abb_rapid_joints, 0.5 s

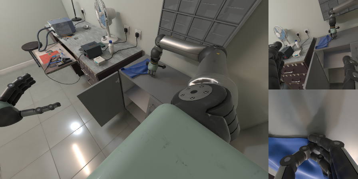R joints 47 81 -51 87 -77 -15 -31, 472 -612 820, 16 -15 -98, -53 82 -21, 0, tips 0 -6 146, 23 -1 145, 0 6 148, -23 -4 145. L joints 32 46 -20 117 -49 19 128, 527 50 1088, 22 -97 -8, -89 -16 -43, 126, tips 0 76 145, 23 -74 147, 0 -74 147, -23 -74 147. Torso joints 670. Camera 108 -53 1391, 45 -44 -78, -69 -72 0
T_ROB_R: MoveAbsJ [47.3,81.1,-51.2,87.4,-77.3,-15.1,-31.0], vmax, fine, tool0;
T_ROB_R: g_MoveTo 0.0;
T_ROB_R: Set_thumb [0.0,-6.0,146.2];
T_ROB_R: Set_index [23.0,-1.2,144.6];
T_ROB_R: Set_middle [0.0,5.5,148.4];
T_ROB_R: Set_ring [-23.0,-3.7,144.6];
T_ROB_L: MoveAbsJ [32.2,45.9,-20.1,116.7,-49.0,18.9,127.9], vmax, fine, tool0;
T_ROB_L: g_MoveTo 126.1;
T_ROB_L: Set_thumb [0.0,75.8,144.9];
T_ROB_L: Set_index [23.0,-74.1,146.5];
T_ROB_L: Set_middle [0.0,-74.1,146.5];
T_ROB_L: Set_ring [-23.0,-74.1,146.5];
Set_torso [670.1];

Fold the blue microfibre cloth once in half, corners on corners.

T_ROB_R: MoveAbsJ [47.2,80.9,-51.3,86.9,-77.2,-15.0,-31.2], vmax, fine, tool0;
T_ROB_R: Set_thumb [0.0,18.3,131.4];
T_ROB_R: Set_index [23.0,-6.6,141.1];
T_ROB_R: Set_middle [0.0,-9.8,140.8];
T_ROB_R: Set_ring [-23.0,-9.3,141.1];
T_ROB_L: MoveAbsJ [32.3,45.8,-20.1,116.7,-49.0,18.9,128.0], vmax, fine, tool0;
